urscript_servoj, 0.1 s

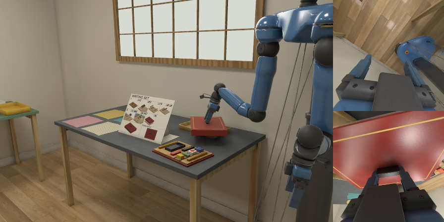R joints 69 1 115 16 -102 132, 280 -559 136, 33 -10 -94, 27 96 -1, 60. L joints 43 -12 128 9 -113 -67, 305 376 124, 14 -8 -99, -47 -88 1, 94. Torso joints 738. Base. Camera 896 1144 654, -19 -95 -25, -98 20 -2
servoj([1.1969, 0.0154, 2.0060, 0.2828, -1.7863, 2.3053]) # right
rq_move(93) # right
servoj([0.7439, -0.2066, 2.2263, 0.1649, -1.9673, -1.1657]) # left
rq_move(0) # left
set_torso([0.738])
set_base([0.000, 0.000, 0.0000])

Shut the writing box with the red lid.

servoj([1.1687, -0.0139, 2.0352, 0.3074, -1.8188, 2.2256]) # right
rq_move(120) # right
servoj([0.7450, -0.2067, 2.2261, 0.1654, -1.9673, -1.1665]) # left
